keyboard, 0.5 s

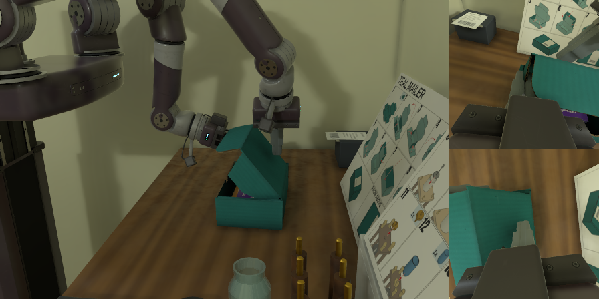R 107 291 885, 7 91 40, 99 -1 -15, 0. L 55 313 968, 93 34 -12, -12 -1 -99, 6. Base. Camera 1225, -1 31 95, 100 4 0

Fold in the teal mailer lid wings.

R> a1 f1 s1 L> x6
